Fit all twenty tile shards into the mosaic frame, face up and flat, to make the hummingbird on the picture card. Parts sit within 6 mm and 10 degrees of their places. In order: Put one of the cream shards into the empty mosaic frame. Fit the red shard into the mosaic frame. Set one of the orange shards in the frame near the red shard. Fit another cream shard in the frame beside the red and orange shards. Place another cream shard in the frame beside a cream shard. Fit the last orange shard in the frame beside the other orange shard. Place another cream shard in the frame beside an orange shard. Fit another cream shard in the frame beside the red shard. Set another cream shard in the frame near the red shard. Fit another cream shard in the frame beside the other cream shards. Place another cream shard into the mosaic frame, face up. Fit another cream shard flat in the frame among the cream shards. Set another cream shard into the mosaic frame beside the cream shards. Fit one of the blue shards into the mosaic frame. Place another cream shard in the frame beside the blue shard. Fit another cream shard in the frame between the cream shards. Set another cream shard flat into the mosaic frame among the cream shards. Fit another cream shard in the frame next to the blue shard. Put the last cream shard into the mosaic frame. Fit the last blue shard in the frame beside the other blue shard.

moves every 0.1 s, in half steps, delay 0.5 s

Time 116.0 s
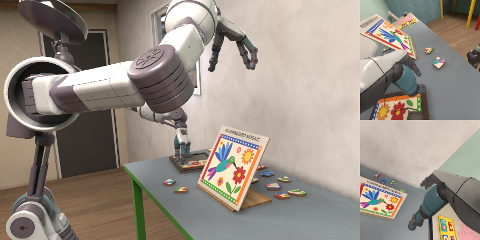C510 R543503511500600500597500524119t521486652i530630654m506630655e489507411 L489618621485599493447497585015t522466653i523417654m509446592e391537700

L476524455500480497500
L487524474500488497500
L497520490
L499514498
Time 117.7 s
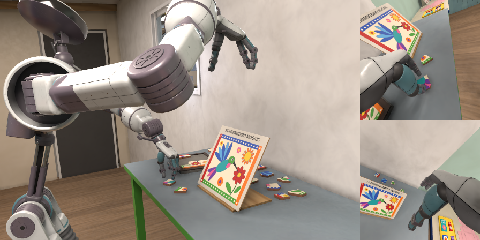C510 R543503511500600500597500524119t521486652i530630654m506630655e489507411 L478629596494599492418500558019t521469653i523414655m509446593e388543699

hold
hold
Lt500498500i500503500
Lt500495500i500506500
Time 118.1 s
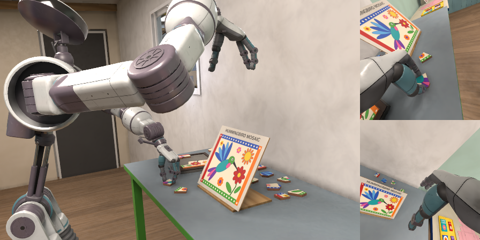C510 R543502511500600500597500524119t521486652i530630654m506630655e489507411 L478632596494599492418499558019t522469653i523414655m509446593e388545699

hold
Lt500494500i500501500
Lt500495500
Lt500495500
Lt500494499
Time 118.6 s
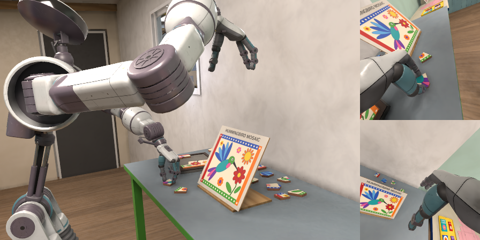C510 R543503511500600500597500524119t521486652i530630654m506630655e489507411 L478632596494599492418499558018t522469653i523415655m509446593e388545699

Li501506499
Lt501488497i502513497m500500497
Lt501482495i503519495m500501496
Lt502480494i503519494m500501496
L500496500m500500496
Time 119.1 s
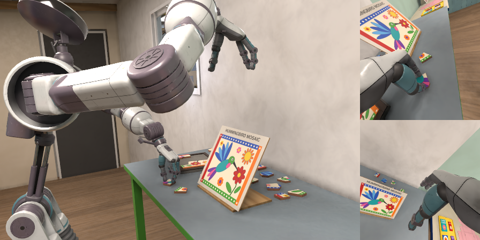C510 R543503511500600500597500524119t521486652i530630654m506630655e489507411 L478631596494599492418499558013t522465654i523417655m509446593e388545699

L500488500m500500496
L500476500t501483495i502516495m500500496
L500468500t501489497i501510497m500500496
L500470500t501491498i501509498m500500496
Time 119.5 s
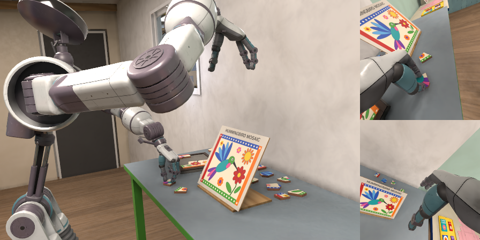C510 R543503511500600500597500524119t521486652i530630654m506630655e489507411 L478631596494599492418500558010t522464654i523420655m509446590e388545699

L500478500m500500496
L500488500m500500497
Lt501491497m500499497
hold
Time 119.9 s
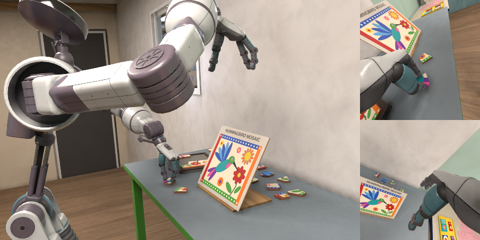C510 R544502511500600500597500524119t521486652i530630654m506630655e489507411 L478628596494599492418500558010t521463654i523420655m509446585e388543700

hold
L502488506500502500500
L505476519498504501500
L513464548498510501500t501490498i501510497m500499500
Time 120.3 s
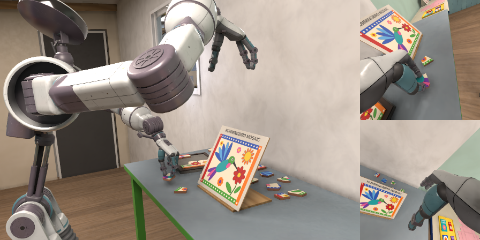C510 R543502511500600500597500524119t521486652i530630654m506630655e489507411 L478624596494599492418500558010t521464654i523420655m509446580e387542700

L522462578497516503500
L529470603497522503500
L533482617497526503500t501487497i502511497
L536492623497526503500t501485496i502513496e493482503
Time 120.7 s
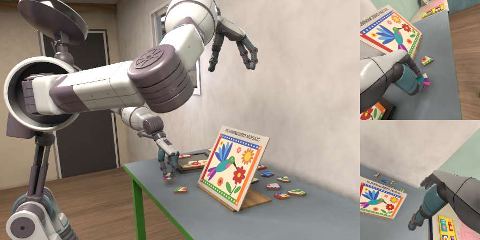C510 R543503511500600500597500524119t521486652i530630654m506630655e489507411 L479622597494599492419500558011t521464653i523420655m509445579e386540700

L538496623495526504500t501483496i502515496
L538500623497526505500t502482495i503517495
L537500622498528504500t502480494i503519494
L536502623498528504500
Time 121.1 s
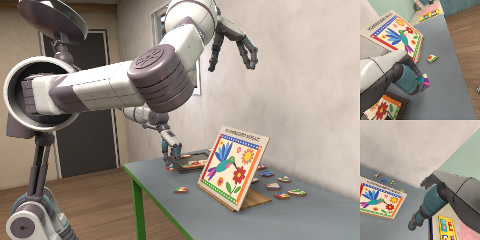C510 R543502511500600500597500524119t521486652i530630654m506630655e488507411 L482616611492599492426500567011t521464654i523420655m509444579e382534702

L536502623499526506500e549508491
L536504620501526504500e558506489
L535506616501526504500e564510484
L528514601501522504500e563516482
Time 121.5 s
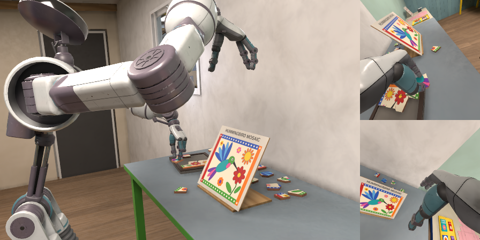C510 R543503511500600500597500524119t521486652i530630654m506630655e489507411 L490615637488599491440500580011t521463654i524420655m509444579e381532703

L524520581501518504500e559516481
L516530554503512503500
L510530531503508503500
L503524513
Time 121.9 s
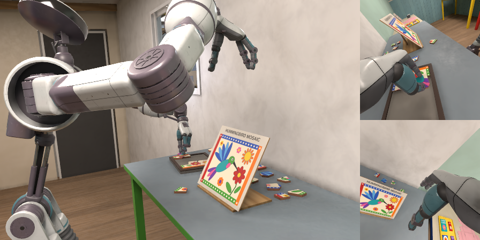C510 R543502512500600500597500524119t521486652i530630654m506630655e489507411 L497614663484598491457501590011t520463653i524420655m509444579e390534701

L500516503
L500508500503500500500t502486496i501513496m500500499
Lt502491498i501509498
hold
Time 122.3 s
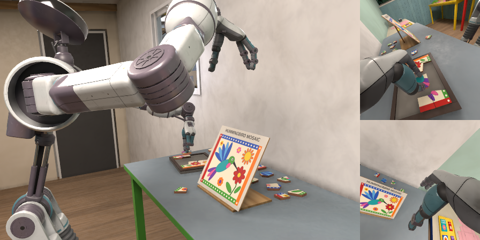C510 R544503512500600500597500524119t521486652i530630654m506630655e489507411 L502619682481598492470501595011t520463653i524420655m509444579e403538697

hold
hold
L500506500501498502500
L502514499501496504500
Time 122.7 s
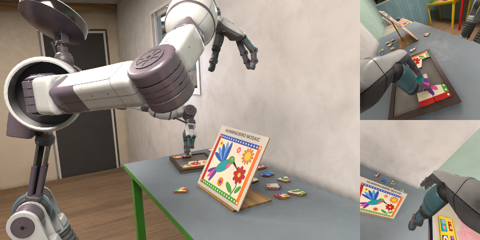C510 R543502511500600500597500524119t521486652i530630654m506630655e489507411 L502622682480598493471500596011t520463653i523420655m509444579e404539696

L503516497501496504500
L502512499
L498508501
L497506503
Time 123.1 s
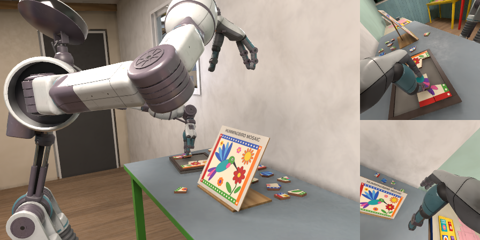C510 R543502511500600500597500524119t521486652i530630654m506630655e489507411 L502622682480598494470500595011t521464654i524420655m509444578e404539696

L497504503
L498504501
hold
hold
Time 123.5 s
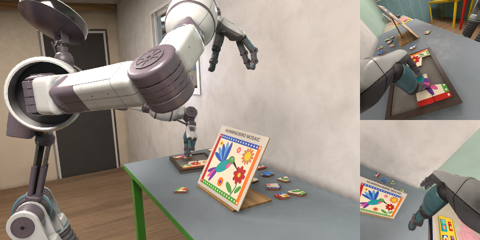C510 R544503511500600500597500524119t521486652i530630654m506630655e489507411 L502625682478597494469499595011t521464654i524420655m509444578e405541695

hold
hold
L500502500t501492498i501507498m500500502
L500504500t501498499i500502499m500501507
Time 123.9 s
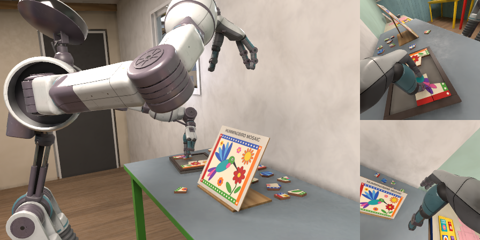C510 R543502511500600500597500524119t521486652i530630654m506630655e489507411 L502626683478597494469499595011t521464654i524420655m509444578e405541695

Lt500504499i499496499m500499509
Lt500507500i499494500m500501511
L500494500t500507500i499494500
L500490500t500504500m500501505
L500484500
L499482498
